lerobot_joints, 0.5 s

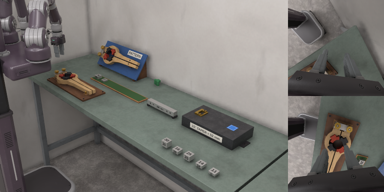R joints -49 42 20 78 0 40 113, 367 163 199, 0 -1 -100, 89 45 0, 44. L joints 44 10 44 112 0 14 -89, 259 383 188, 0 -1 -100, 70 71 -1, 44. Torso joints 873. Base. Camera -688 -1811 961, 60 66 -44, 74 -67 0
{"right_j1.pos": -49.0, "right_j2.pos": 42.4, "right_j3.pos": 19.7, "right_j4.pos": 77.5, "right_j5.pos": -0.5, "right_j6.pos": 40.4, "right_j7.pos": 112.8, "right_grip.pos": 46, "left_j1.pos": 44.4, "left_j2.pos": 10.5, "left_j3.pos": 43.7, "left_j4.pos": 111.8, "left_j5.pos": 0.4, "left_j6.pos": 14.4, "left_j7.pos": -89.1, "left_grip.pos": 46, "t1.pos": 872.8, "forward.pos": 0.0, "left.pos": 0.0, "turn_left.pos": 0.0}

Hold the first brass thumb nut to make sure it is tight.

{"done": true}
